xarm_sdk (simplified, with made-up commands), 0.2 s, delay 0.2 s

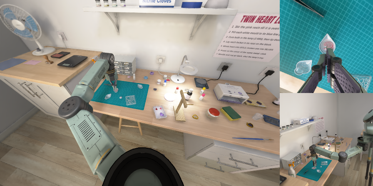R 798 254 63, -1 0 -100, 34 -94 0, 1. Base. Head 4 45. Camera 237 6 574, 70 5 -71, 7 -100 0
arm.set_servo_cartesian([798.1, 254.0, 62.8, 180.0, 0.4, 20.0])
arm.set_gripper_position(5)
base.move(0.0, 0.0, 0.0)
head.move(4.1, 45.1)

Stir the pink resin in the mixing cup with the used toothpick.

arm.set_servo_cartesian([783.0, 248.2, 61.8, 180.0, 0.2, 20.0])
arm.set_gripper_position(0)
